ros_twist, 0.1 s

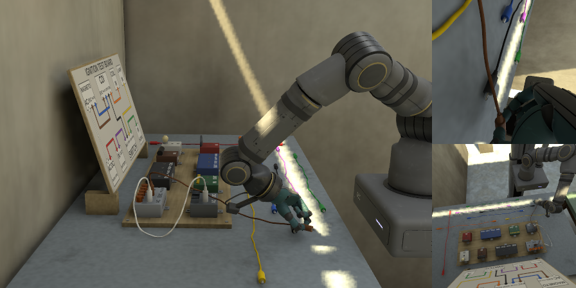R 312 63 28, -57 38 -73, -55 -84 0, 3, tips 14 27 90, 16 48 92, 6 38 53. Base. Camera 500 1036 470, 1 -97 -26, -100 -1 1

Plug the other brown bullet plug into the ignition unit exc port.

twist: {linear: {x: 0.050, y: -0.051, z: 0.183}, angular: {x: -0.18, y: -0.54, z: 0.17}}
gripper: {position: 0.000}
thumb: {thumb_x: 0.000, thumb_y: 0.000, thumb_z: 0.000}
index: {index_x: 0.000, index_y: 0.000, index_z: 0.000}
middle: {middle_x: 0.000, middle_y: 0.000, middle_z: 0.000}
cmd_vel: {linear: {x: 0.000, y: 0.000}, angular: {z: 0.00}}
